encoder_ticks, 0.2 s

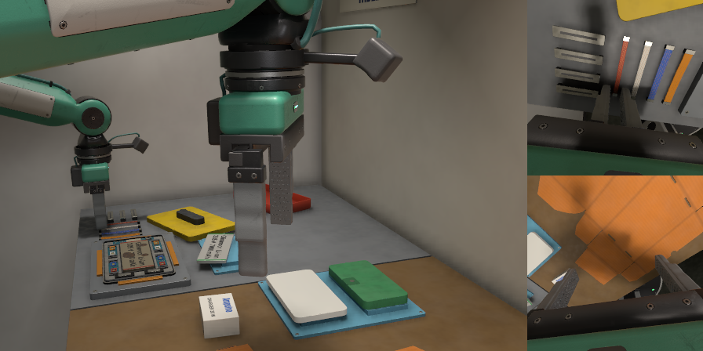R joints 41 10 -63 87 40 -98 60, 530 11 194, 0 0 -100, 0 -100 0, 110. L joints -43 7 37 101 31 -70 -9, 84 525 14, 0 0 -100, 47 -88 0, 15. Torso joints 823. Base. Camera 622 -423 353, -21 95 -24, 98 21 -3
2510,2165,1334,3032,2506,937,2735,110,1564,2125,2473,3200,2396,1249,1945,15,823,0,0,2048

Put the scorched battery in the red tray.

2510,2165,1334,3032,2506,937,2735,110,1551,2127,2474,3234,2400,1228,1949,15,823,0,0,2048
